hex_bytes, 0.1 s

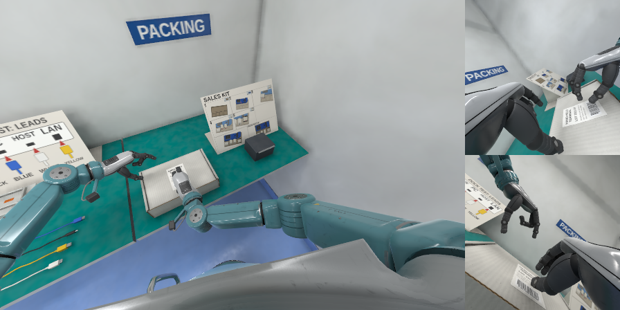R -219 546 327, -40 69 60, -29 -72 63, 15, tips 15 32 124, 21 61 126, 4 62 126. L -337 500 350, 40 86 30, -52 49 -70, 52, tips 15 -1 124, 15 -92 126, 7 -44 74. Base. Head -12 50. Camera 656, 0 77 64, 100 0 0

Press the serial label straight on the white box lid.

7FB87584B86F81F779D6880080080080080080080080080080E890788806776780751800800800800800800800800800800800800800800
